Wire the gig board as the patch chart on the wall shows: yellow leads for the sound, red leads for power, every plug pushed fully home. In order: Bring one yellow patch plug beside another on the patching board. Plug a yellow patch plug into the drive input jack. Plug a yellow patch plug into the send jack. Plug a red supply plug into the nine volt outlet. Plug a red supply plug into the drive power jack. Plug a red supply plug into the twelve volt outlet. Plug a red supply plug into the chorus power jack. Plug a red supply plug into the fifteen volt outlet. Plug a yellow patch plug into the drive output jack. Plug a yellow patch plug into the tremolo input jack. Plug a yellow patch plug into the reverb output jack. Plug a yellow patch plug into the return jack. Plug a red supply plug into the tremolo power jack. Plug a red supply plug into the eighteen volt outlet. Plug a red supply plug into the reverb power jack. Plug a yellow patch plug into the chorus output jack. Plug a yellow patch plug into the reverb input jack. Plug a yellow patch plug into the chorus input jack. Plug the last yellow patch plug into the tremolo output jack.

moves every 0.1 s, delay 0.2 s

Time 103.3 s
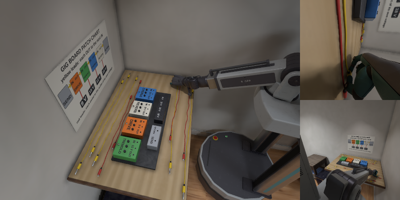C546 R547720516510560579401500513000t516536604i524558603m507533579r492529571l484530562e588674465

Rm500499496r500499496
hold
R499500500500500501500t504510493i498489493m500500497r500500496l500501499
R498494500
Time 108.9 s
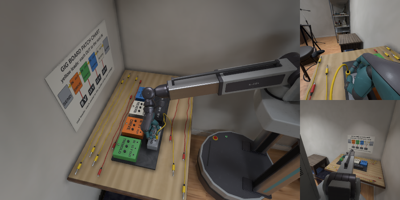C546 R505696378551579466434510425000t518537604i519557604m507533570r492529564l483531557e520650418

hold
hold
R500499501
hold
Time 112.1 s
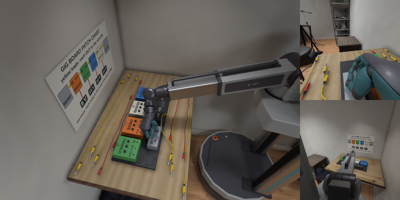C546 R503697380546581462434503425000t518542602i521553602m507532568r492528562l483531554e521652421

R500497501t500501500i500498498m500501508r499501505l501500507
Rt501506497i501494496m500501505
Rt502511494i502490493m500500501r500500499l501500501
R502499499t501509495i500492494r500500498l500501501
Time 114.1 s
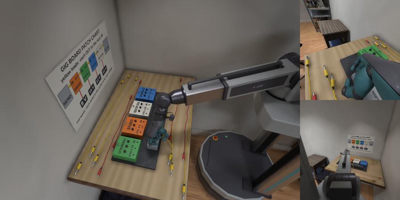C546 R512698369541588474414528458010t517527604i517569605m506536587r491532578l482532570e539643401

R506505494506510502500
R506505494505510502500
R506505494505509503500
R506505494505508503500
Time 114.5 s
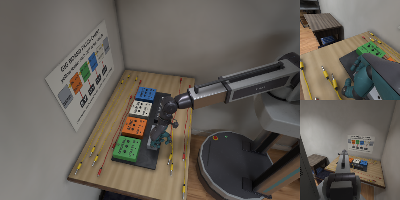C546 R515700366536590476408529474010t517527604i517569605m506536587r491532578l482532570e545643395

R506505494504508503500
R507506493504510504500
R510509491505513507500
R512511489505514509500
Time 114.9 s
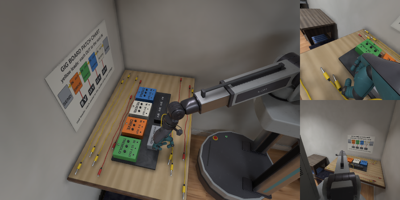C546 R517703363528593478404526488010t517527604i517569605m506536587r491532578l482532570e553644388

R512512488503513510500
R511512488502512510500
R512514489500511511500
R511514490499509511500
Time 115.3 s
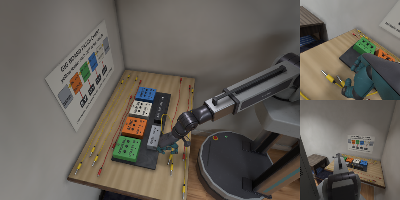C546 R522708358511597479401513508010t517527604i517569605m506536587r491532578l482532570e566650380

R511515490497508510500
R509515491497505507500
R506515494
R503512497500500500500
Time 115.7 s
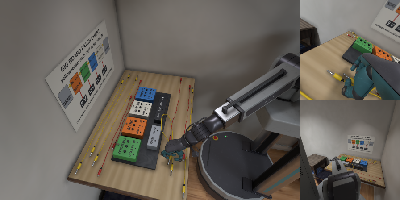C546 R526714354495597476402500519010t517527604i517569605m506536587r491532578l482532570e577658375

hold
hold
R499499501500500499500
hold
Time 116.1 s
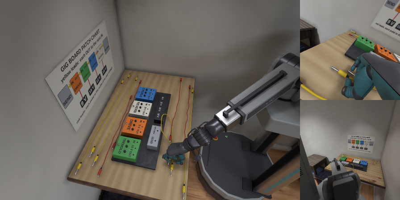C546 R527717353495597476402499519010t517527604i517569605m506536587r491532578l482532570e578660374

hold
R499501499
R499502495
R498504493
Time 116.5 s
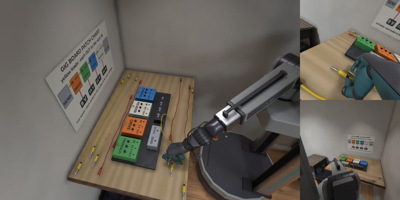C546 R526718352496597476402500519010t517527604i517569605m506536587r491532578l482532570e577660374

R498505493
R498506494
R499506497500499500500
R499505499
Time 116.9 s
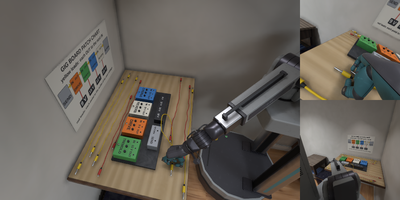C546 R526720349496597476402500519010t517527604i517569605m506536587r491532578l482532570e576662371

R500504500500500500500
R500503501
R500503501
R499502502t500503500i500498500
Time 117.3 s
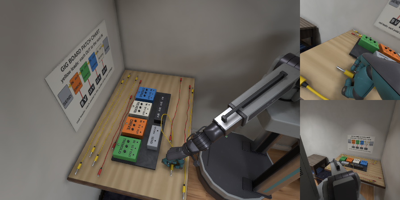C546 R526722348496597476402500518010t517527604i517569605m506536587r491532578l482532570e576664370

R499501501t500504500i500497500
Rt500504500i500496500
R500500501
Ri501496499
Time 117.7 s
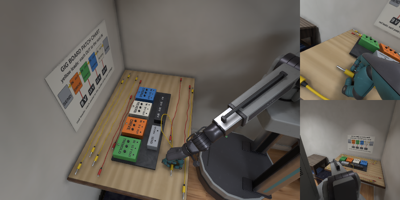C546 R526722348496597476402500518006t517530604i518567605m506536587r491532578l482532570e576664370

Rt501502500i501496499
Ri501496499
Rt500503500i500497500
Ri500497500
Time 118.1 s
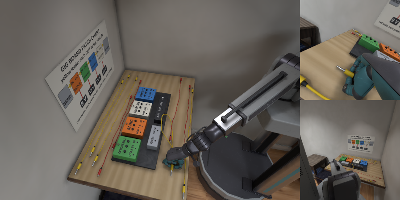C546 R526722349496597476402500518001t518533604i519562604m506536587r491532578l482532570e576664370

Rt499503500i500497499
Rt500500499i500499499
R499501501t501504497i501495497m500499497r500499497l501500498
R499502501t501509494i502490494m500498496r500499496l502499496
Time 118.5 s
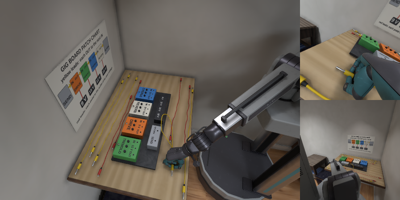C546 R526722349496597476402500518000t517535605i519560604m506536587r491532578l482532570e576664370

R499503501t501512493i502488493m500498496r500499496
R500503501t501511494i502490494m500498496r500499496l502499496
Rt501513494i502489494m500498496r500499496l501499496
Rm500499496r500499496l501499496
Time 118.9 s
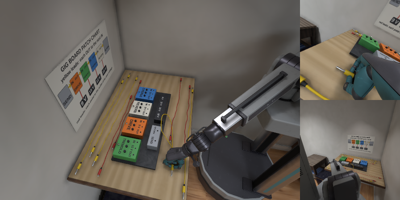C546 R526723349495597476402500518000t518536603i519558603m506534583r492530575l483531566e576665370

Rm500499496r500499496l501499496
Rm500499496r500499496l501500496
Rm500499496r500499496
Rm500499496r500499496
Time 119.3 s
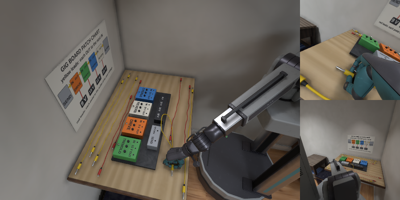C546 R526723349495597476402500518000t518536604i520558603m506533578r492529570l484530561e576665370

Rm501499496r500500496l500501498
R500499501
R500495502499500501500m500500497r500500496
R499487502500499502500
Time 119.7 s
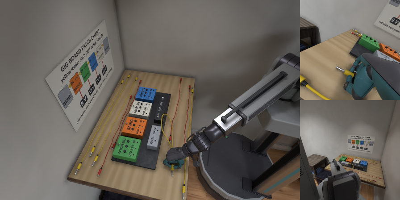C546 R526722349496597476402500518000t518536604i520559603m507531573r492529566l483531557e576665370

R498478503501498504500
R496469504503497506500t502512492m500501498r500500497
R492460505505496508500
R490455506507496509500
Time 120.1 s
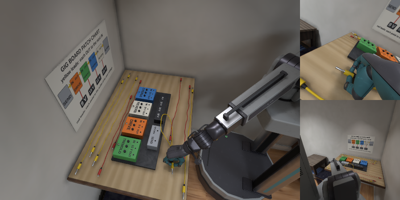C546 R525714349491597478401494515000t517536604i520558604m507532571r492528565l483531557e578659372

R488453506508496509500
R487452506508496510500
R486452506508496510500
R485452506508496510500
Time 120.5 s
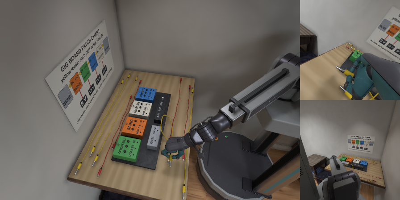C546 R520694352479597488402480508000t518536604i520559604m507532569r492528564l483531557e579646372

R484453506508497510500
R486457507506499509500
R488464507504500508500
R487479514506501506500
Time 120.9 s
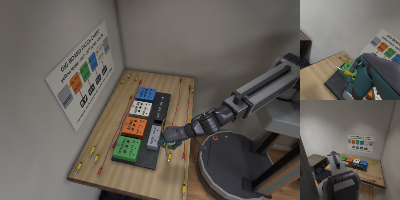C546 R514675354467594497406467501000t518536604i520559604m507532569r492528564l483531557e578634372

R485497524510501503500
R486506527512501501500
R489507523513501501500
R492506519514500501500
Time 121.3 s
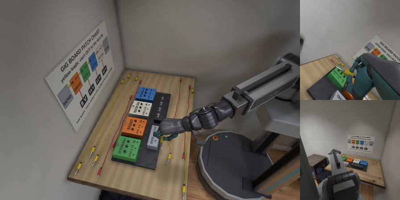C546 R508671362462592509408462497000t518536604i520559604m507532569r492528564l483531557e575632374

R493506518513500501500
R492506517513500500500
R491506517513500500500
R492506518513500500500
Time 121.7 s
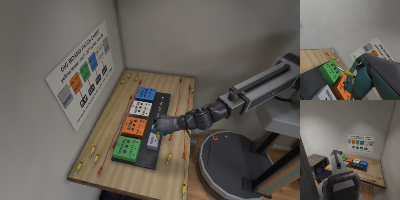C546 R505673370461588526408462490000t518536604i520559604m507532569r492528564l483531557e572635375

R492506518513500500500
R492506517513500500500
R492506517513500499500
R492507517513500499500
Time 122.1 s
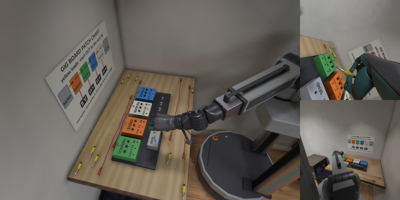C546 R501676378461582542408465482000t518536604i520559604m507532569r492528564l483531557e569639376

R492507517513500499500
R492507517513500499500
R492506517513501499500
R492507517513501499500
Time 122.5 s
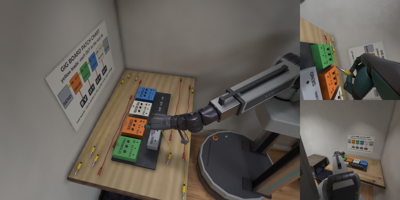C546 R498679385461573557408470476000t518536604i520559604m507532569r492528564l483531557e565643376

R492507517513500499500
R492507517513500499500
R493507517512500498500
R493508517512501498500
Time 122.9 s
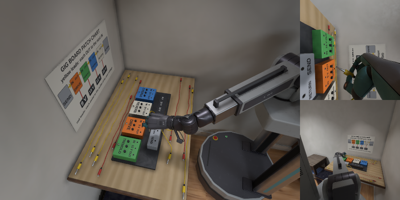C546 R495681392463561570407476471000t518536604i520559604m507532569r492528564l483531557e562648377

R492508517513501498500
R492508516513501498500
R492509516513500498500
R492509516512500498500
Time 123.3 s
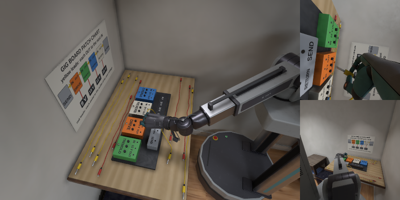C546 R492684400465548581406485468000t518536604i520559604m507532569r492528564l483531557e558654379

R493509517512501497500
R492512519514501497500
R490514522517501496500
R491515520513501497500
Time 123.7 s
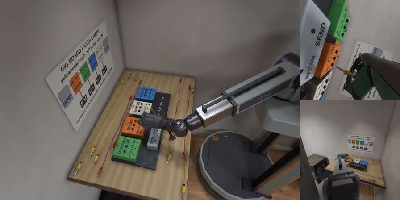C546 R489688407467533589406494467000t518536604i520559604m507532569r492528564l483531557e553661381

R494514514506501498500
R497509508501501499500
hold
Rt502513491i501489494
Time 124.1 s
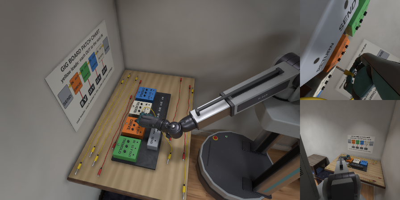C546 R486693413469523592405501468000t518536604i520559604m507532569r492528564l483531557e550668383

hold
hold
hold
hold
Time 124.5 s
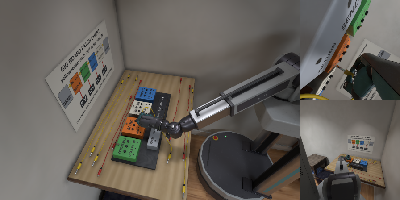C546 R486693413469523592405501468000t519537604i519559604m507532569r492528564l483531557e550668383

Rt500511493i503488492
R500502501501500499500
R500505502
R500506502501500498500
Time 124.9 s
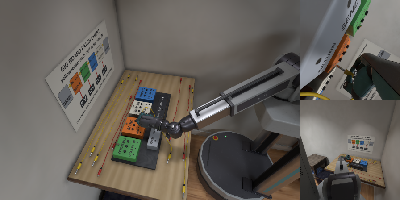C546 R486693413469522593405502468000t519537604i519559604m507532569r492528564l483531557e550668383

R500505502
R500504501
R500504501
R499505501
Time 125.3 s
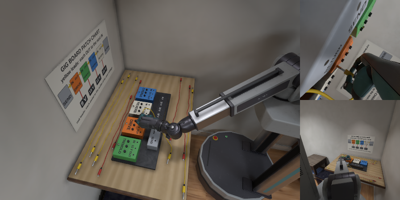C546 R486695413470522593405504468000t519537604i519559604m507532569r492528564l483531557e549670383

R499506501
R500505501
R500503501
R500502501
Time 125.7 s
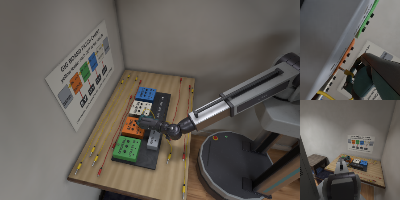C546 R486698413470522593405504468000t518537604i519559604m507532569r492528564l483531557e549672383

hold
hold
Rt501512492i503487491
R499502501t502517489i504483488
R499503501
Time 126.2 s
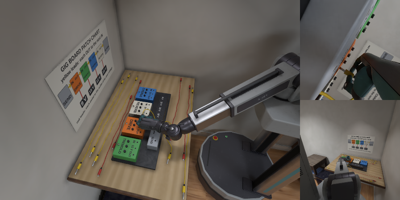C546 R486698413470522593405504468000t518537604i519559604m507532569r492528564l483531557e549672383

R500505501
R500507502
R499507502
R499506501
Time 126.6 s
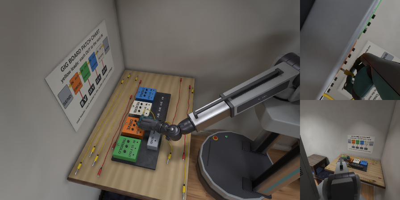C546 R486699413470522593405504468000t518537604i519558604m507532569r492528564l483531557e549673383

R500507501500500500500
R499509501
R499510502
R499509502
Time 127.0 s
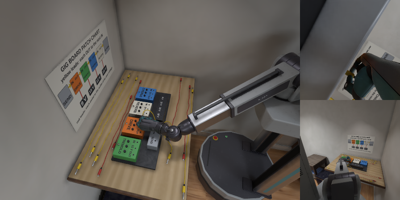C546 R486701413470522593405503468000t517537604i519558604m507532569r492528564l483531557e549675383

R500509502
R500509502
R499508502
hold
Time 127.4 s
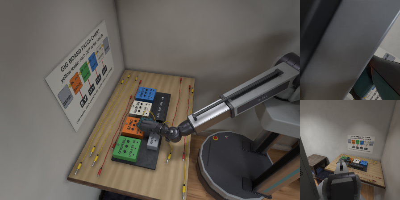C546 R486703413470522593405503468000t516537603i519559604m507532569r492528564l483531557e549677383

hold
R499503502
R499500502
R499500502
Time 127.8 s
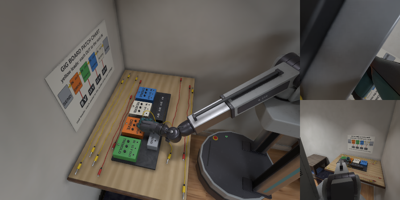C546 R486703413470522593405503468000t516537604i519558603m507532569r492528564l483531557e549677383

hold
hold
R500500501500500500500
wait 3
Rt501511494i502490494r500500499
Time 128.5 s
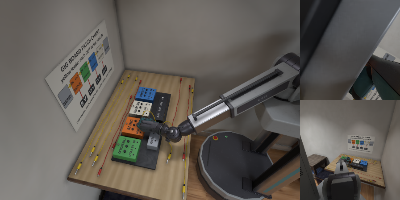C546 R486703413470522593405504468000t517536604i519559604m507532569r492528564l483531556e549676383

Rt500502499i500498499r500500499l501500500
Rt500499500i500501500r499500500l500500499
Rr499500500l500500501
Rt500499500r500500499l500500501
Rt500498500i500500499r501500500
Rt500495500i499503500
Rt500492499i499508501m500500503r500501504l500499504
Rt501493500i499509502m500502511r499501505l500499507
Rt500497500i499505501m500501508l500500506
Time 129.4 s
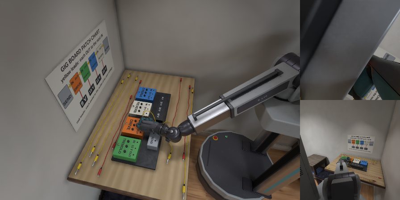C546 R486703413470522593405504468002t517531604i518563604m507532570r493529565l483531557e549676383

Rm500502509r499502508l500501505
Rt500501500i500499500m499503508l500502508
Rr500501506
Rm500501504r500501503l500501505
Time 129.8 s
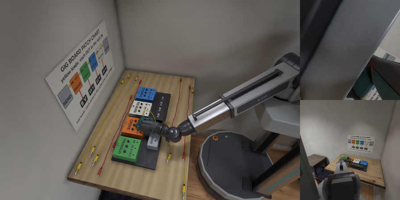C546 R486703413470522593405504468009t517527604i517569605m507534582r491531574l482531565e549676383

Rm500501502
Rm500500502r500500501l500501502
hold
R501499498499500500500m500500501
R503497490498499501500
R506495484496498501500
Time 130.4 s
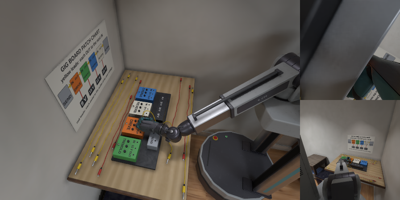C546 R486703413470522593405504468009t517528604i518568605m506536587r492531579l482532570e549676383

R507493485493498502500
R506491488490499502500
R505491488489500502500
R505491488489500502500
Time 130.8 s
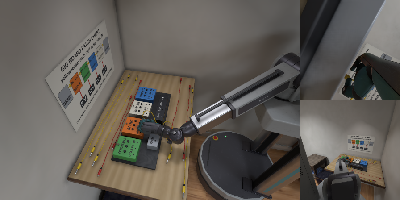C546 R489701407467528590406499466009t517528604i518568605m506536587r492531579l482532571e553672380

R506490490489500502500
R506489491489500502500
R506489491489500503500
R506489491489500503500
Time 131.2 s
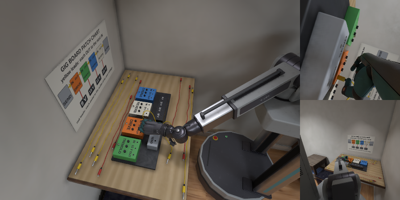C546 R491697401466541584406491467009t517528604i518568605m506536587r492531579l482533571e556665378

R506488492489500502500
R506487493489500502500
R506488494489500502500
R506488494489501502500
